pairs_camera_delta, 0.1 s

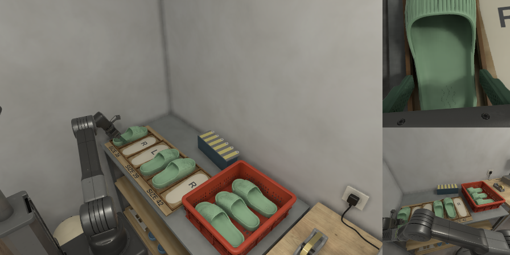R -470 72 1684, 41 55 73, 61 43 -67, 95. Base. Camera 1034, -3 -83 -56

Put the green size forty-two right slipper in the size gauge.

position x=+2 y=-1 z=-1 rotation rx=+0.1 ry=+0.0 rz=+0.0 | base forward=+0 left=+0 turn_left=+0.0
